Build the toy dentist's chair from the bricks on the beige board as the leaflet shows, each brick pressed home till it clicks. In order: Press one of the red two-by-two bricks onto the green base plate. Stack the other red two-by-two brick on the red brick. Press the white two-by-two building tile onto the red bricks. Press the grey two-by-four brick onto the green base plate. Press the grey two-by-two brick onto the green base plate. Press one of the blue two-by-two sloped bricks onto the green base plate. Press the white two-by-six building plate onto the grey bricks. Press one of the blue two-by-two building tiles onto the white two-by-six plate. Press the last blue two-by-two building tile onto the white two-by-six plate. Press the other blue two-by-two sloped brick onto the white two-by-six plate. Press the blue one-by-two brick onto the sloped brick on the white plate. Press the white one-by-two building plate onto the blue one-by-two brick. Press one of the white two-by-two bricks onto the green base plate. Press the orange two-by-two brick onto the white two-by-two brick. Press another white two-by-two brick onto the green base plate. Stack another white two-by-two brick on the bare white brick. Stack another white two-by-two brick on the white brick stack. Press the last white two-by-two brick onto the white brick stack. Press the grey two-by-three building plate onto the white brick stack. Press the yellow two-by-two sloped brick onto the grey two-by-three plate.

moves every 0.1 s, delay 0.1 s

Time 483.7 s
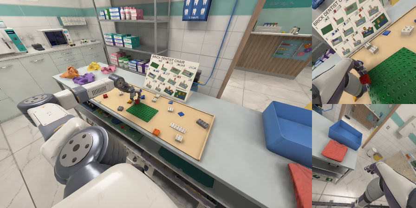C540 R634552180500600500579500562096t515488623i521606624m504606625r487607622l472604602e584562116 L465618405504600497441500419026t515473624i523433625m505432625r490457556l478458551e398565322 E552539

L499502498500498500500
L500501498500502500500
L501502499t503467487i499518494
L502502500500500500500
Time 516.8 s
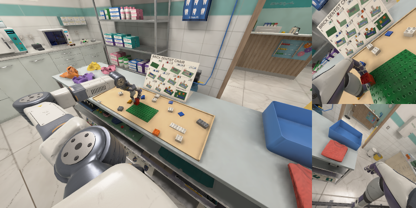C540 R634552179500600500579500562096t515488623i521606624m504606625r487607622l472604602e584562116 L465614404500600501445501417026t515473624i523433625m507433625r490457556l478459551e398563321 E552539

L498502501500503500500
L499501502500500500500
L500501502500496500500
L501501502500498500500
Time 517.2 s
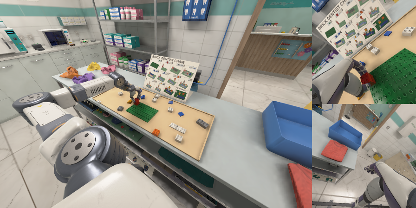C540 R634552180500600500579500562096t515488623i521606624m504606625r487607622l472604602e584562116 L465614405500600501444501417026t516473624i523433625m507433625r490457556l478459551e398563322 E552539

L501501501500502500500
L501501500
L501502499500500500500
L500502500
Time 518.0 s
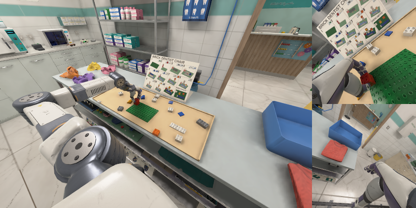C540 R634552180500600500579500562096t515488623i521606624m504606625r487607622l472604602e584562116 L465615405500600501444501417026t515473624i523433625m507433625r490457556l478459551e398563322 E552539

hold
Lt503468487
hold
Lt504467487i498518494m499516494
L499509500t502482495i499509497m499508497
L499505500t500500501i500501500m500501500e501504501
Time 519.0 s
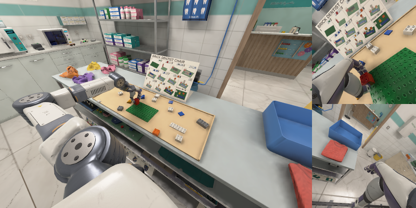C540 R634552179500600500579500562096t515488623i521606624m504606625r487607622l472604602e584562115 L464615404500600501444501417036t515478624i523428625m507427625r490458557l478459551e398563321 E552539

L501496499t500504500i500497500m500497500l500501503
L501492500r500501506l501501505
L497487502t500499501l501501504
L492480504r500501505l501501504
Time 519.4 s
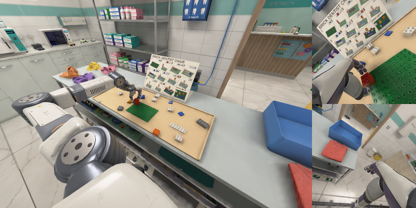C540 R634552179500600500579500562096t515488623i521606624m504606625r487607622l472604602e584562116 L464612404500600501444501417043t515482624i523424625m507424625r490459563l479461557e397563321 E552539

L491481505t500499500r500500502l500500502
L495489503r500500502
hold
hold
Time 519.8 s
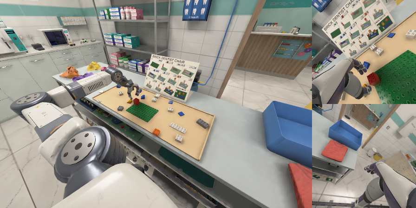C540 R634552179500600500579500562096t515488623i521606624m504606625r487607622l472604602e584562116 L462608405500600501444501417042t515481624i523424625m507424625r490460566l478461559e397563321 E552539

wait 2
Lt500501500i500499500m500501500
Lt500508501i499491501m499510497
Lt500518501i496481501m498525480
Lt500525499i495476499m499530459
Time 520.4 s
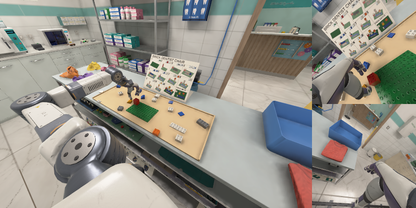C540 R634552179500600500579500562096t515488623i521606624m504606625r487607622l472604602e584562116 L462608405500600501444501417049t515490625i522414627m505438618r490460566l478461559e397563321 E552539

Lt500523498i494480497m501520460
Li495489497m501506476
Lm501502491
Lm500500495
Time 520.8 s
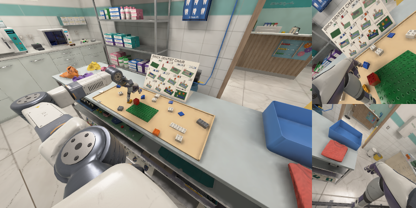C540 R634552179500600500579500562096t515488623i521606624m504606625r487607622l472604602e584562116 L462608405500600501444501417071t515512623i515395624m506457578r490460566l478461559e397563321 E552539

Lm500499496
hold
hold
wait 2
L488500507503499504500t500491502i500508502
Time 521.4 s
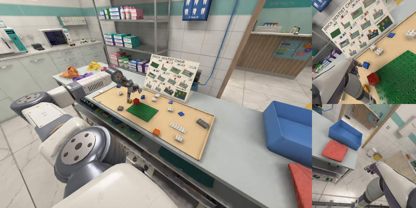C540 R634552179500600500579500562096t515488623i521606624m504606625r487607622l472604602e584562116 L462608405500600501444501417072t515512623i515394624m506456574r490460566l478461559e397563321 E552539

L474499514505497508500t500484501i500518498
L460499522507496511500t500485499i500516497e499500498
L453500526507496511500t500490495i500513489e499501498
L449501528507496511500t501490489i501511485e499501498
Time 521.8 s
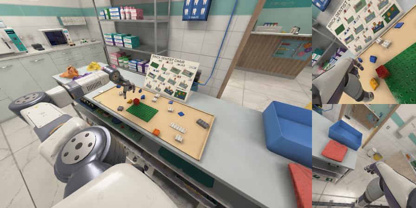C540 R634552180500600500579500562096t515488623i521606624m504606625r487607622l472604602e584562116 L448608413487599509448501415045t515495622i515415620m506456574r490460566l478461559e397563320 E552539

L448501528507496512500t501489484i500504492
L449501528507496512500t500495491i501503494
L449502528507496512500t500496493i500501497
L448503529507496512500t499498501i500504499m500500499r500500499
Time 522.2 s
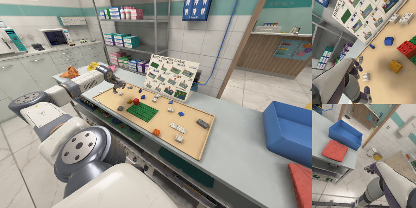C540 R634552179500600500579500562096t515488623i521606624m504606625r487607622l472604602e584562116 L426608425471594516452501412031t516485609i516422608m506456574r490460566l478461559e397562321 E552539

L450503529507497511500t500499498i500500499m500501500r500500499e505499508
L449504529507497512500m500501500r499500500e507502511
L450505528507496512500m500500501r500500501
L449506529507496512500t500500499m500499500
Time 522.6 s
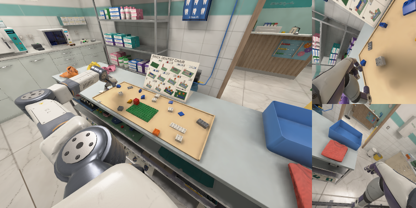C540 R634552179500600500579500562096t515488623i521606624m504606625r487607622l472604602e584562116 L406609437456587522457501410030t516484607i516422607m506457574r490460566l478461559e400561325 E552539

L449509528506496512500
L450512529506496512500
L454516528505497511500
L462519522504498508500
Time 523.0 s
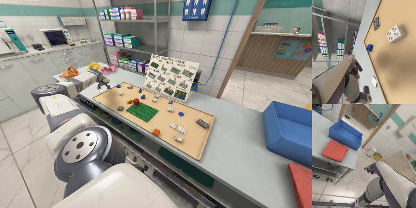C540 R634552179500600500579500562096t515488623i521606624m504606625r487607622l472604602e584562116 L385614448442578526461501408030t516484607i516422607m506456574r490460566l478461559e408560334 E552539

L474517515
L486509508
hold
hold
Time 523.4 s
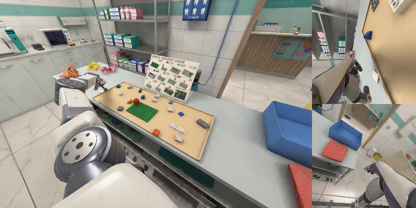C540 R634552179500600500579500562096t515488623i521606624m504606625r487607622l472604602e584562115 L378618452440575527462502408030t516484607i516422607m506456574r490460567l478461559e415559341 E552539

hold
L500501500
hold
hold
L501509499500500499500
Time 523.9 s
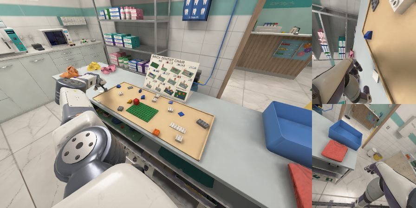C540 R634552179500600500579500562096t515488623i521606624m504606625r487607622l472604602e584562115 L378618452440575527462502408030t516484607i516422607m506456574r490460567l478461559e415559341 E552539

L501518499499501498500
L501521499
L500518501
L500515500
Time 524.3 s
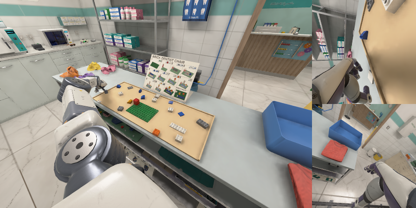C540 R634552179500600500579500562096t515488623i521606624m504606625r487607622l472604602e584562115 L378626452441576527461502408030t516484607i516422607m506456574r490460567l478461559e419559344 E552539

L499511500
L500508500
hold
hold
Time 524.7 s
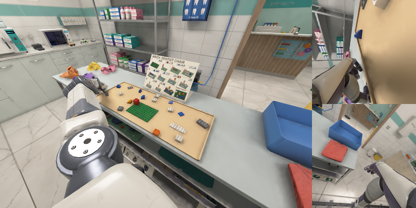C540 R634552179500600500579500562096t515488623i521606624m504606625r487607622l472604602e584562116 L378629452441576527461502408030t516484607i516422607m506456574r490460567l478461559e423561347 E552539

Lt500499500i500501500
Lt502488499i502512500
hold
Lt501490500i501511500
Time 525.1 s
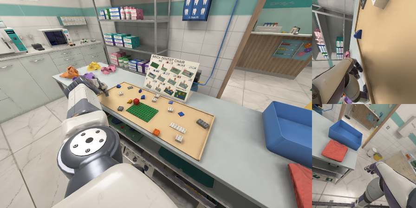C540 R634552179500600500579500562096t515488623i521606624m504606625r487607622l472604602e584562116 L378629452441576527461502408017t517475606i518431608m506456574r490460567l478461559e423561347 E552539

Lt500497500i499500500
Lt499502499i500504498m500500499r500500498
Lt500497497i501509496m500500497r500500497l501500497
Lt501493497i502512495r500500497
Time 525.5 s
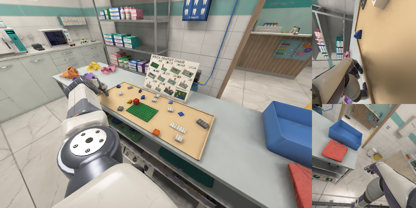C540 R634552179500600500579500562096t515488623i521606624m504606625r487607622l472604602e584562116 L378629452441576527461502408017t516476606i517434607m506456573r490460565l479461558e423561347 E552539

Lt501491497i501509496m500500497r500500497
L500497500t501487495i502513495m500500497r500500497l501500498
L500491500m500500497r500500497l500500498
L500485500m500500497r500500497l500500498
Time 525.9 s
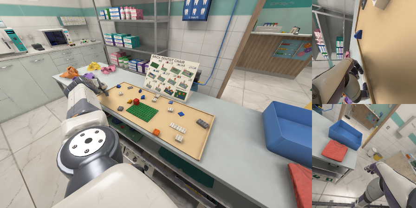C540 R634552179500600500579500562096t515488623i521606624m504606625r487607622l472604602e584562115 L379628452441576527461502408016t516475607i517434608m506456569r490460561l479461555e422560346 E552539

L500481499m500500497r500500497l500500498
L500479499
L499481500t502488494m500500497r500499498l500499498
L499489500
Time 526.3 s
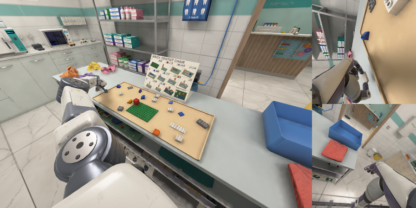C540 R634552180500600500579500562096t515488623i521606624m504606625r487607622l472604602e584562116 L379620452441577526461502408016t517475607i517433608m506456566r490460558l479460553e415559342 E552539

hold
L499500500t500489495m500499498r499499499l500499499
Lt500493497i502510497
Lt499495497i501507497r500499499l500499499
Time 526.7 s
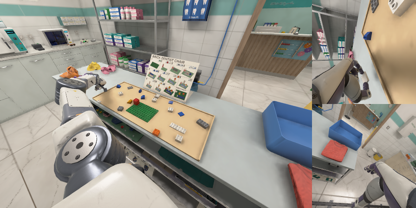C540 R634552179500600500579500562096t515488623i521606624m504606625r487607622l472604602e584562116 L378619452441576527461502408016t517475607i517434608m506455563r490459557l478459551e415559341 E552539

L501500499t500495497i501507497r500499499
Re500500499 L508499494499501499500e490496491
Re500500499 L517496488499503498500t500495498i501508497r500499499e480493482
L528493482499505498500t500502502i499497502m500501503r500500502l500501502
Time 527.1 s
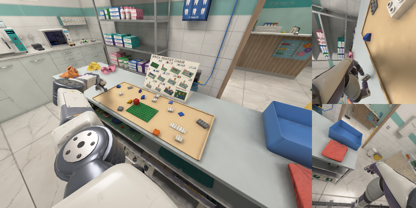C540 R634553179500600500579500562096t515488623i521606624m504606625r487607622l472604602e584562115 L382619449443577527459501409008t517470605i519441605m506455563r490458556l478458551e411558338 E552539

L533493479499504499500t500501502i499497502m500502511r500502510l501503509
L523496486t500499501i499496502m500501510r500502509l501502507
Lm500500507
Lr500500502l500500502
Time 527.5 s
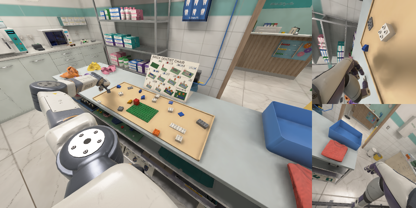C540 R634553180500600500579500562096t515488623i521606624m504606625r487607622l472604602e584562116 L390617444444578528456501410008t517470606i518437608m506457573r490460565l479461558e404556331 E552539

hold
hold
hold
L500497500498492494500
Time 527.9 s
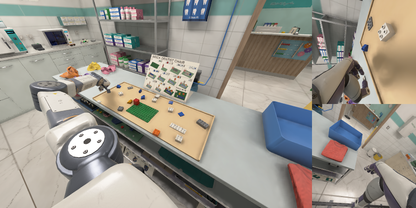C540 R634553179500600500579500562096t515488623i521606624m504606625r487607622l472604602e584562116 L390617444444578528456501410008t517469606i518436608m506457574r490460566l479461560e404556331 E552539

L499494501495483488500
L498492499495479485500
L497492496496479485500
L497493494497479484500
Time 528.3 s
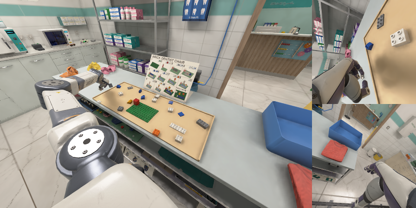C540 R634553179500600500579500562096t515488623i521606624m504606625r487607622l472604602e584562115 L390615443455588510480501402008t517469606i518436608m506457574r490460566l479461560e407556334 E552539

L497494493498478484500
L496496492499478484500
L496497491500478484500
L496498490502479484500
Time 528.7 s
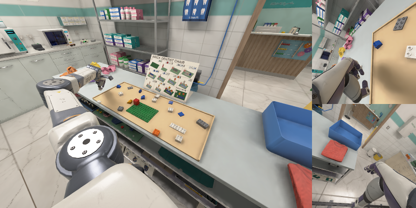C540 R634553179500600500579500562096t515488623i521606624m504606625r487607622l472604602e584562115 L389613439475597498510501401008t517469606i518436608m506457574r490460566l479461560e408556335 E552539

L496498490503479484500
L495499491504479485500
L497500494505480486500
L498501496503487491500
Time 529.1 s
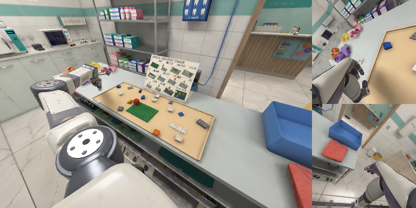C540 R634553179500600500579500562096t515488623i521606624m504606625r487607622l472604602e584562116 L389613436496600499539501408008t517469606i518436608m506457574r490460566l479461560e405556332 E552539

hold
L500500500500499499500
hold
hold
Lt504498501i500497501m500500502
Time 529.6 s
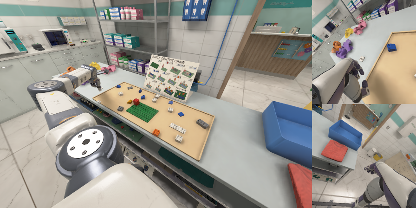C540 R634553179500600500579500562096t515488623i521606624m504606625r487607622l472604602e584562116 L389613436500600500543500410008t517469606i518436608m506457574r490460566l479461560e404556331 E552539

Lt524487503i498481509m499500514r500501505l500500501
Lt542470495i501448507m498471546r498491534l500500514
Lt542454482i506436495m497419544r493449553l493478540
Lt521447470i507445480m499399513r493405530l481435536
